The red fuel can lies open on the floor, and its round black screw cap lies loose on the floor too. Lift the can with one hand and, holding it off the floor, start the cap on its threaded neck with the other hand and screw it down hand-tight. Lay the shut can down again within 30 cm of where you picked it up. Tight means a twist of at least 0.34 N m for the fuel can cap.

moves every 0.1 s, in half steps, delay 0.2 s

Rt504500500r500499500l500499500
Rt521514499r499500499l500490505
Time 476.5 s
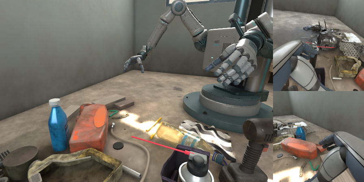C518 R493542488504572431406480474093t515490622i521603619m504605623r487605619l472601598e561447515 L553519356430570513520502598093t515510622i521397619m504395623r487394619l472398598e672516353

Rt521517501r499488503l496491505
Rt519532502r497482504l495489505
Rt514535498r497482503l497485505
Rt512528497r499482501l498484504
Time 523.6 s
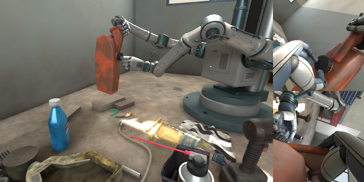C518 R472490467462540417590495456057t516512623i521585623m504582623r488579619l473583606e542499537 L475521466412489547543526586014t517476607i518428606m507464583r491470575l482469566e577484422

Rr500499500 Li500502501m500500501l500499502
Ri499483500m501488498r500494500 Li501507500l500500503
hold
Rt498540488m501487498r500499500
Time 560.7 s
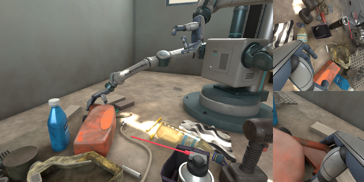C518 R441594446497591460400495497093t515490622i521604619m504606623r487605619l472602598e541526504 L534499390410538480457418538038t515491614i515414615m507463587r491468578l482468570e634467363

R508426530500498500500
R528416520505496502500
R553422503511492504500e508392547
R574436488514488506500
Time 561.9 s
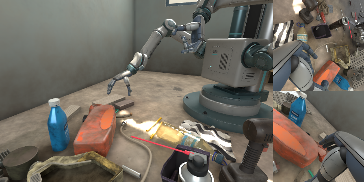C518 R474567444492598479403487478093t515490622i521603619m503605623r487605619l472602598e548477516 L534499390410538480457418538038t515491614i515414615m507463587r491468578l482468570e634467363

R578538468513488504500
R564530475511490504500
R545522482508494503500
R526512489
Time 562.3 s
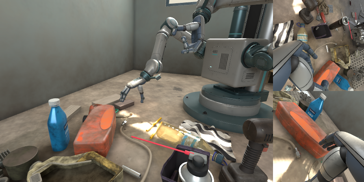C518 R494576436487599491407485467093t515490622i521603619m504605623r487605619l472602598e549476510 L534499390410538480457418538038t515491614i515414615m507463587r491468578l482468570e634467363

R511504495
hold
R500500500
Ri500498501
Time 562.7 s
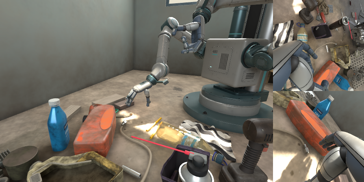C518 R500579433486599494408485464093t515490622i521603619m504605623r487605619l472602598e549477507 L534499390410538480457418538038t515491614i515414615m507463587r491468578l482468570e634467363

Rt507504502i500501500
Rt534524502i502514494m501509497r500504498
Rt557554489i503524487m501522492r499515493l497504497
Rt552579469i505529480m501532485r497525485l493511492
Rt516587454i504525479m500529483r496530477l491513489
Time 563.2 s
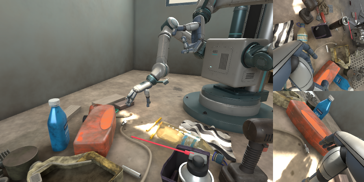C518 R501579433487599494408485464093t519492623i521603619m504606623r487605619l472602598e549477507 L534499390410538480457418538038t515491614i515414615m507463587r491468578l482468570e634467363

Rt487566461l492512488
Rt481535478i501503497m500510491r498507493l495508491
Rt489512493i500499501m500506495r499502498
Rt496497506i501492508m500480514r500493507l499501498
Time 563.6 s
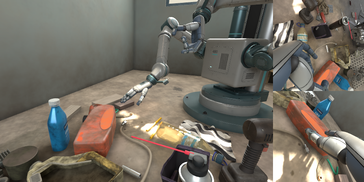C518 R501579433487599494408485464036t572589583i526638595m504641606r483637598l463615588e549477507 L534499390410538480457418538038t515491614i515414615m507463587r491468578l482468570e634467363

Rt490489514i502483514m500425519r503449522l502480515
Rt481483516i503482514m501392487r507403502l510439517
Rt477483512i501480513m501409457r508402473l518418493
Rt482489505m501454458r506438456l517432470
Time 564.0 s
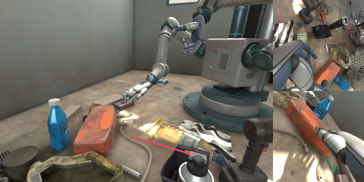C518 R501579433487599494408485464014t558596583i528631602m504620619r483626608l461615587e549477507 L534499390410538480457418538038t515491614i515414615m507463587r491468578l482468570e634467363

Rt489496500r503478463l513466465
Rt496497500m500497491l506492483
Rt499497501m500499493r500500493
R504520498502500499500r500499497l501499497
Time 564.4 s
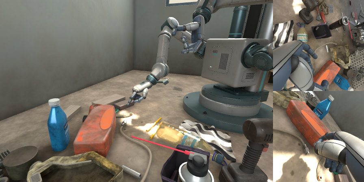C518 R501579433487599494408485464000t534581594i529612615m505530581r491528578l480531573e549477507 L534499390410538480457418538038t515491614i515414615m507463587r491468578l482468570e634467363

R510548493503502496500t500498501r500499497l502500497
R515568490504506494500
R517572489504506494500l501500498
R511568490502504495500l501500498
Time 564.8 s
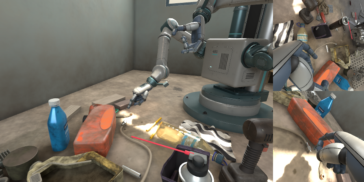C518 R502584433488599495407487464000t532578595i528611615m505529574r492526570l481529567e548480504 L534499390410538480457418538038t515491614i515414615m507463587r491468578l482468570e634467363

R504560494501504497500
R498548496
R496534497
R487518496
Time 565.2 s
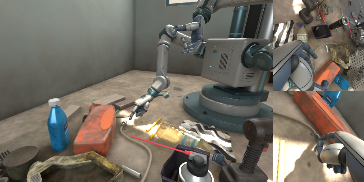C518 R504598431492600497406491468000t532578595i528611615m505529574r492526568l481529565e545489498 L534499390410538480457418538038t515491614i515414615m507463587r491468578l482468570e634467363

R476506492
R469500491
R467500492
R467500492
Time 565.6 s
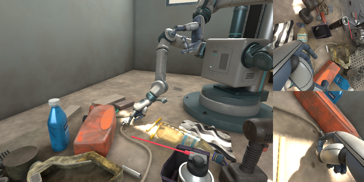C518 R501603429491600497406491468000t532578595i528611615m505529574r492526568l481529564e544494496 L534499390410538480457418538038t515491614i515414615m507463587r491468578l482468570e634467363

R466500490
R469500491
R471500492
R474500493
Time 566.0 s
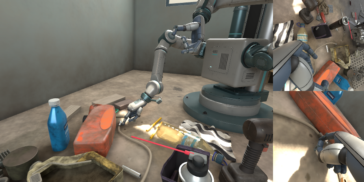C518 R495603428492600497406491468000t532578595i529611615m505529574r492526568l481529564e544496494 L534499390410538480457418538038t515491614i515414615m507463587r491468578l482468570e634467363

R475498495
R482498496
Ri501504498
hold
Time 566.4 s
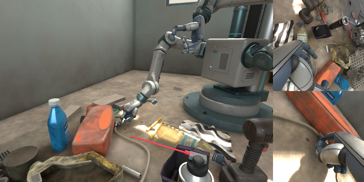C518 R489603426492600497406491468000t532578595i529608617m505529574r492526568l481529564e544498493 L534499390410538480457418538038t515491614i515414615m507463587r491468578l482468570e634467363

Ri500503499
hold
hold
R514488506
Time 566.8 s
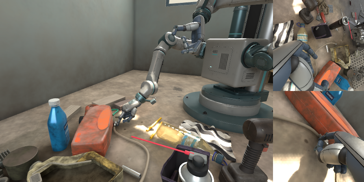C518 R487603426491600497406491468000t532578595i530611615m505529574r492526568l481529564e544499493 L534499390410538480457418538038t515491614i515414615m507463587r491468578l482468570e634467363

R533470517
R540446527499500503500i500499500
R538426539498500505500
R532414547496500506500
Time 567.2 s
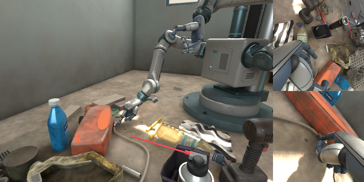C518 R490601427491600497406491468000t532578595i529611615m505529574r492526568l481529564e544495495 L534499390410538480457418538038t515491614i515414615m507463587r491468578l482468570e634467363

R531412549497500508500
R530416547497500508500
R527422545498500505500
R521438537499500503500
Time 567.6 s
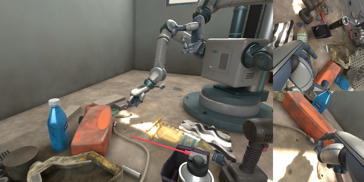C518 R498583437486599495406485468000t532578595i529610615m505529574r492526568l481529564e548479506 L534499390410538480457418538038t515491614i515414615m507463587r491468578l482468570e634467363

R515454526499500503500
R510472515
hold
hold
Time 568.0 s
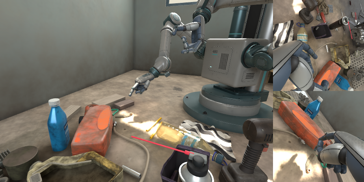C518 R503570444482598493407481468000t532578595i529610615m505529574r492526568l481529564e554468517 L534499390410538480457418538038t515491614i515414615m507463587r491468578l482468570e634467363

hold
hold
hold
hold
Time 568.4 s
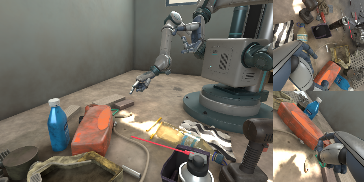C518 R503568445482598493407481468000t532578595i529610615m505529574r492526568l481529564e555467518 L534499390410538480457418538038t515491614i515414615m507463587r491468578l482468570e634467363

hold
hold
hold
hold
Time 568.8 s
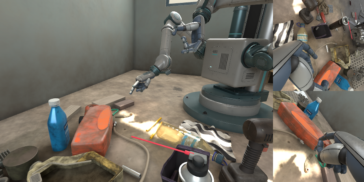C518 R503568445482598493407481468000t532578595i529610615m505529574r492526568l481529564e555467517 L534499390410538480457418538038t515491614i515414615m507463587r491468578l482468570e634467363

hold
hold
hold
hold
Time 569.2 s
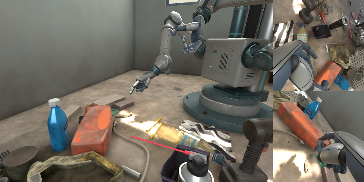C518 R503568445482598493407481468000t532578595i529610615m505529574r492526568l481529564e555467517 L534499390410538480457418538038t515491614i515414615m507463587r491468578l482468570e634467363

done
